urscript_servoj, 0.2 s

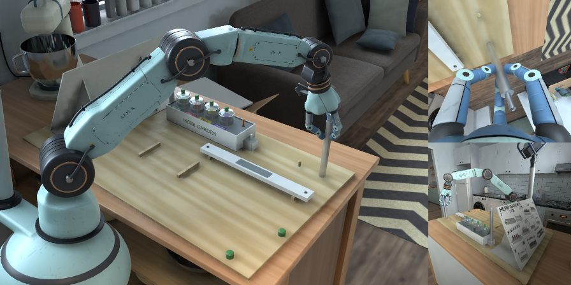R joints 33 41 57 0 61 17, 572 -386 160, 18 -20 -96, 64 -72 27, 17, tips 0 -16 147, 14 8 148, -14 8 148. Torso joints 280. Base. Camera -557 -840 889, 67 51 -54, 60 -80 0
servoj([0.5715, 0.7174, 0.9900, 0.0002, 1.0611, 0.2912])
rq_move(225)
set_thumb([0.000, -0.016, 0.147])
set_index([0.014, 0.008, 0.148])
set_middle([-0.014, 0.008, 0.148])
set_torso([0.280])
set_base([0.000, 0.000, 0.0000])

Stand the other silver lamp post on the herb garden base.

rq_move(254)
set_thumb([0.000, -0.001, 0.138])
set_index([-0.006, -0.004, 0.134])
set_middle([0.006, -0.004, 0.134])
